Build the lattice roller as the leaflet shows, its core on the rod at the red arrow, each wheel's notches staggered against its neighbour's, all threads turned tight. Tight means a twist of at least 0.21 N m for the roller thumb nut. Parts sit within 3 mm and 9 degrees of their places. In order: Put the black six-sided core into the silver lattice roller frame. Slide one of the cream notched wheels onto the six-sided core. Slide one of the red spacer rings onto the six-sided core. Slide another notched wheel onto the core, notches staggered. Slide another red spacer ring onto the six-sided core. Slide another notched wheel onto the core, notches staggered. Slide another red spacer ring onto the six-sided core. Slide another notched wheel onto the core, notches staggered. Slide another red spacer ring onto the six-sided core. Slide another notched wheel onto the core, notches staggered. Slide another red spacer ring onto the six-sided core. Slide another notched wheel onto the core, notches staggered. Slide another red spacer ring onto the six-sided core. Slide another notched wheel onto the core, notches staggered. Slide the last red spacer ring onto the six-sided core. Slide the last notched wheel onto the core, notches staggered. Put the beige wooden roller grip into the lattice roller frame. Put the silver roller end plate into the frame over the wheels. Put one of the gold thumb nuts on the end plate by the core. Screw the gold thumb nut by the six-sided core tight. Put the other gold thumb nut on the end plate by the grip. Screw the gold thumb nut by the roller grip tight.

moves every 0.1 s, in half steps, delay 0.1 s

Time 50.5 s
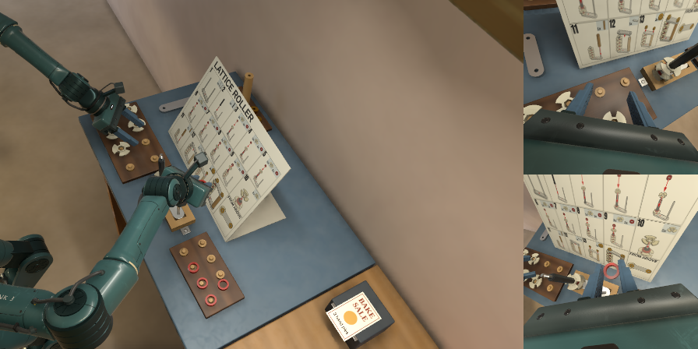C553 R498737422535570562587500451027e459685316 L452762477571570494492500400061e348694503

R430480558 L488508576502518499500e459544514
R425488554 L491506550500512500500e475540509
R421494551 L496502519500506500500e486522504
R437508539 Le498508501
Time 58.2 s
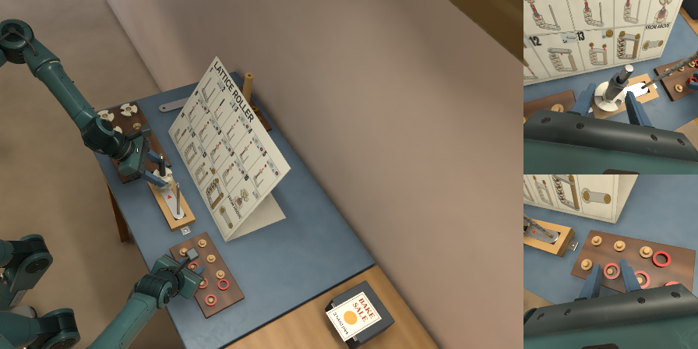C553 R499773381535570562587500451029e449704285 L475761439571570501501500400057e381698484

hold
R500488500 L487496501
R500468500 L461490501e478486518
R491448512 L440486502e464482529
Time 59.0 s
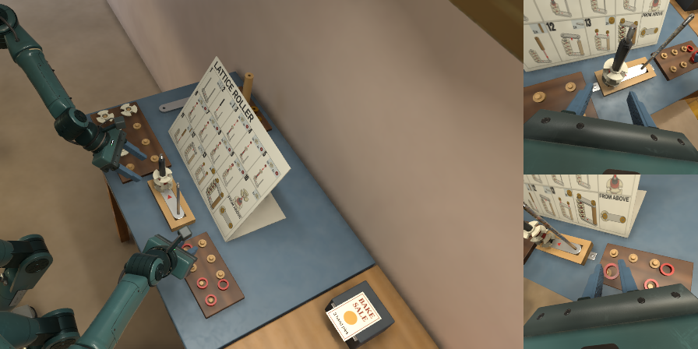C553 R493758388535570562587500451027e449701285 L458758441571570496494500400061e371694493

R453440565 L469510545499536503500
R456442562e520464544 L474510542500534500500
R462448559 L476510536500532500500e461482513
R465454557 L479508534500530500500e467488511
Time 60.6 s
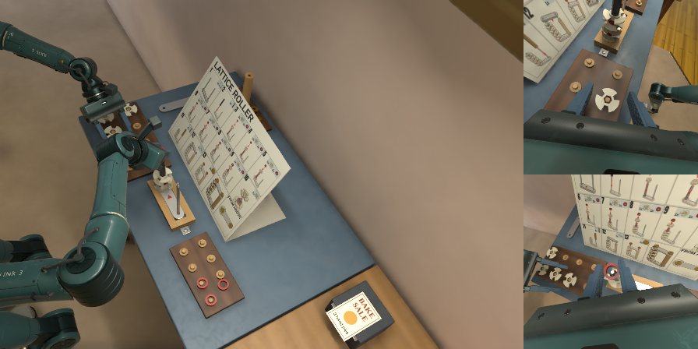C553 R473735441535570562587500451027e460684333 L440764468548571448426501432061e341708506

hold
R502502499 L500504500
R502518499 L499516498500504500500
R500532500 L499530498500508500500
R500534500 L502534499500510500500
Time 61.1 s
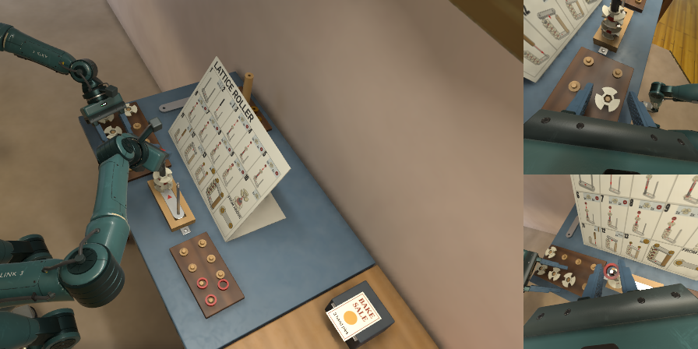C553 R473738441535570562587500451027e460685333 L440767468547571447425501434061e341709505

R500528500 L499534498500508500500
R500530500 L499528498
R500540500 L500522500
R500556500e505526508 L500512500
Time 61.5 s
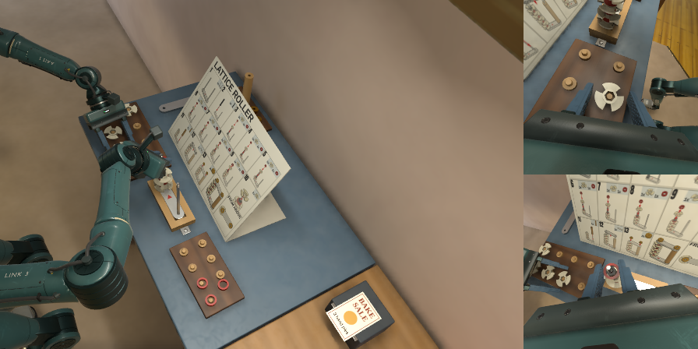C553 R473745441535570562587500451027e461689333 L440774468545571445422501437061e344713505

R500564500e505530508
R500552500e504526507
R500534500
R500516500
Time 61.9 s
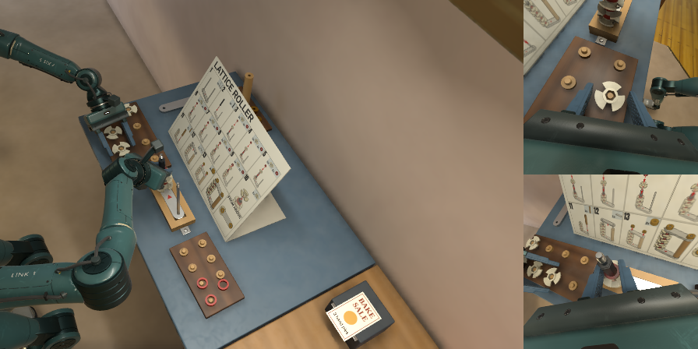C553 R473756441534570562587501451027e462695335 L440775468545571445422501437061e344714505

hold
hold
R502500499500500500512 L500500500500500500460
L500500500500500500460
R500500500 L500500500500500500460
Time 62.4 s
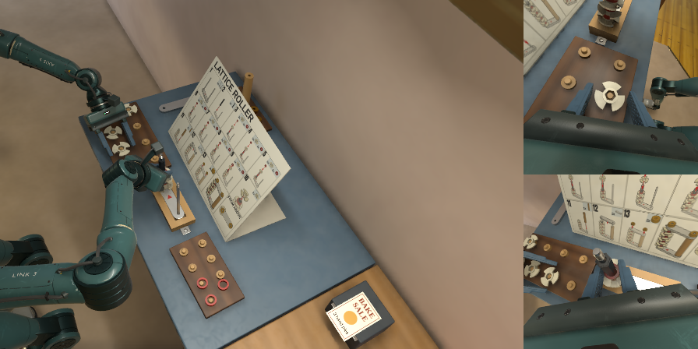C553 R473758441535570562587501451027e463697336 L440775468545571445422501437060e344714505

L500500500500500500460
R497498495 L500494500500500500490
R485494476 L500474500500500500490
R474488455 L504450495500496500490
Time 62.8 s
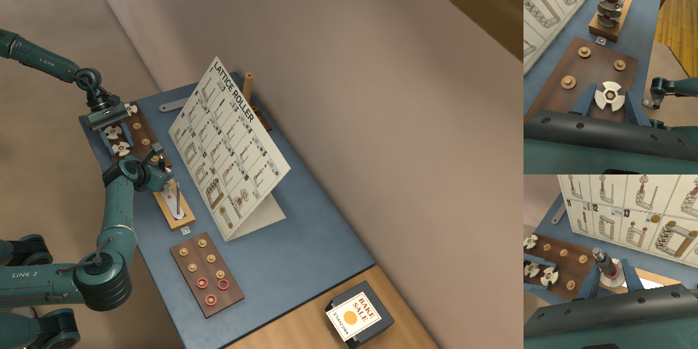C553 R473758441534570562587501451039e463697335 L440774468545571445422501437050e344713505

R469484439 L520436483500486500500
R476486428500502500500e494492433 L536430471500474500500
R509496419500506500500e489494422 L545434463500468500500
R539508412500510500500e484504418 L548438460500464500500
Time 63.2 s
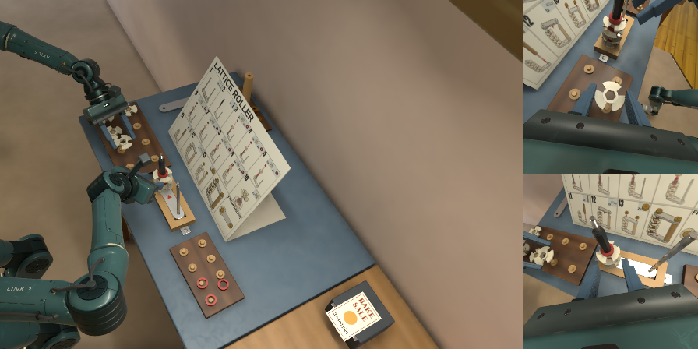C553 R467755428535570562587501450039e462695323 L444761465550571450429501429050e344706505

R557514410500510500500e479510414 L550442459500464500500
R562514410500510500500e474510417 L549444458500464500500e545412470
R563514411498512501500 L547450459500462500500e553408457
R563514411498512501500 L548454460500462500500e554412447
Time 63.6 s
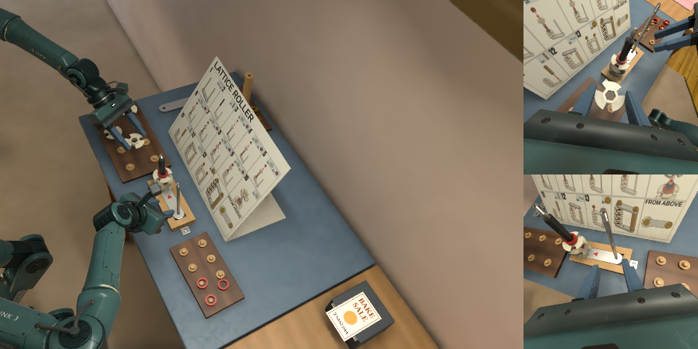C553 R478757408540570560583500444039e458697304 L455748455562570465450501413050e353690500

R563514411500512500500 L548458460499462498500
R561514413500512500500 L548460460499462498500
R561514413499512498500 L548462460498462501500
R561514413499512498500 L547470461498462501500
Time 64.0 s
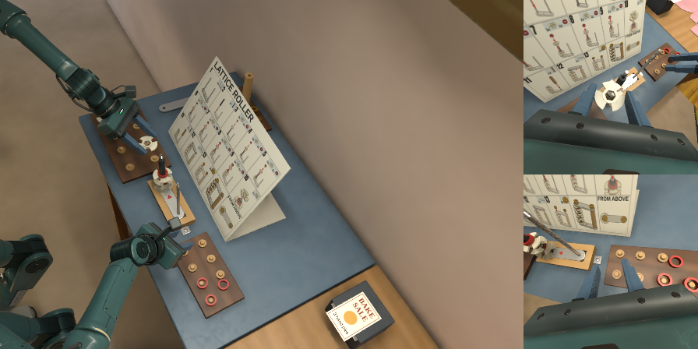C553 R493760389545570556577501437039e451700289 L466738446570570484476501403050e365673488

R556514420500512500500 L537488468500470500500
R548510433500510500500 L527504479499478498500
R526506463 L515508490
hold
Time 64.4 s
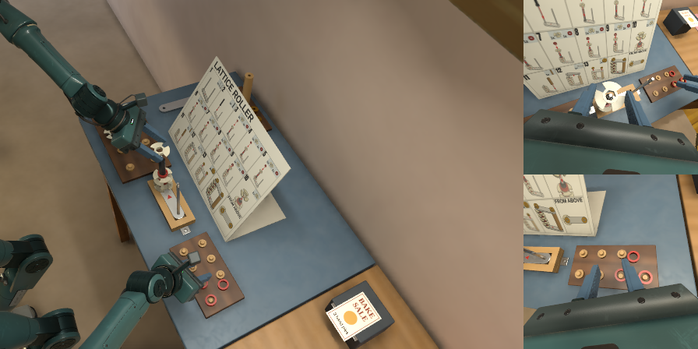C553 R505763372550570551572500430039e444703280 L475735439572570499499500400050e376670477

L498500501500500500500
hold
R500502500 L500504500
R500516500 L500518500500498500500e506502494
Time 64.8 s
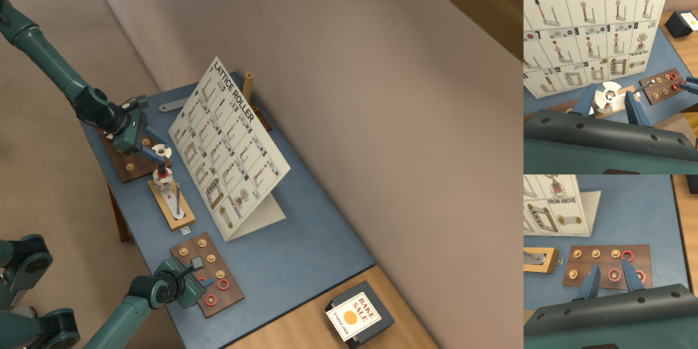C553 R506763370550570551571500430039e444703279 L475735439572570500500500400050e377670476

R500530500 L498532501e510508494
R500534500 L498534501
R498532501 L499530498
R498528501 L499528498
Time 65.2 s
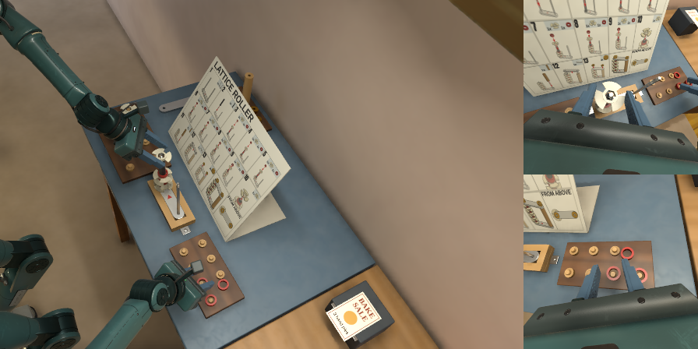C553 R506768370550570551571500430039e445705280 L475741439572570501501500400050e378672476

R500520500 L500532500501500502500
R500512500 L498548501
L500558500
L500550500e514530503
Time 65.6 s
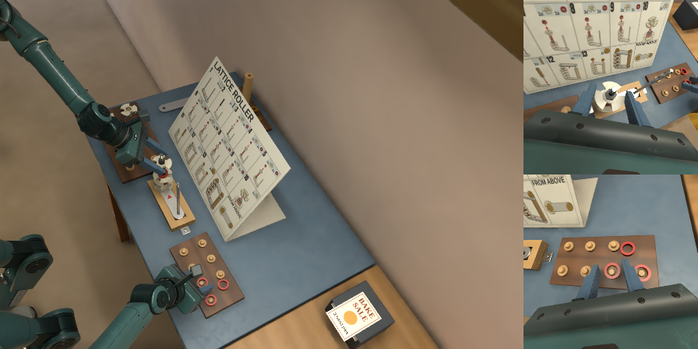C553 R506773371550570551571500430039e446706281 L475747439571570501501500400050e381677477

L500532500e508518502
L500514500e503506501
hold
hold
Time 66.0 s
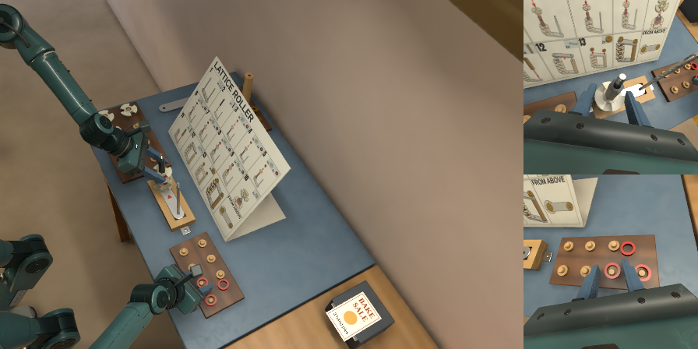C553 R506773371550570551571500430039e446706281 L475757439571570501501500400050e383681477

R500498500500500500461 L500500500500500500511
hold
R500500500
hold
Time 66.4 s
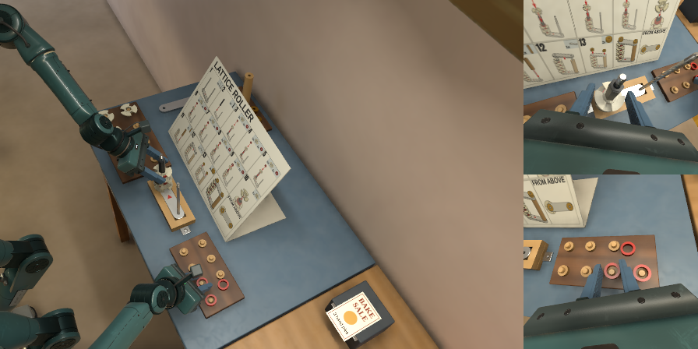C553 R506773371550570551571500430028e446706281 L475757439571570501501500400059e383681477

R500496500 L494500499
R500476500 L474494500
R497456507 L453488501
R483446525 L440482502500502500500
